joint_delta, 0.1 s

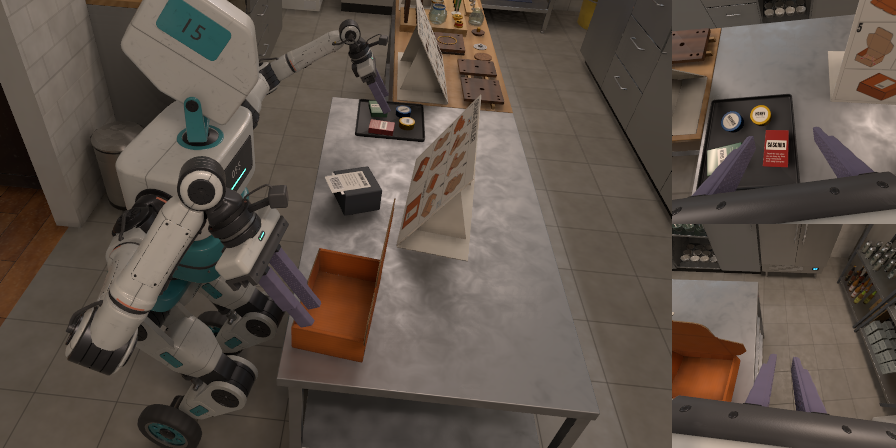R joints 117 69 -59 101 -89 113 31, 442 -400 355, 59 0 -81, -1 -100 0, 26. L joints 133 106 -102 87 -100 89 -6, 372 685 131, 50 11 -86, 24 -97 2, 98. Torso joints 215. Base. Camera 595 -920 1023, -16 73 -67, 96 26 5

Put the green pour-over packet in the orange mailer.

L475477516375495479418500 B500500500
